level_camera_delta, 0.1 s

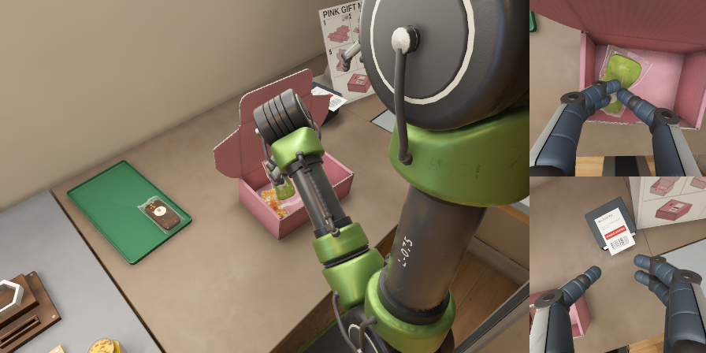R 239 454 843, -19 91 37, 89 0 46, 42, tips 0 -30 145, 12 29 146, -12 29 146. L 47 561 557, -18 96 22, 79 0 62, 1, tips 0 7 145, 12 -5 147, -12 -17 146. Base. Camera 692, 1 72 70, 100 -1 0

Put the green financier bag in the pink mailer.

R500500500500500500501t500500500i500501501m500500500 L544504532495501496499t500499499i500504499m500500500 B500500500
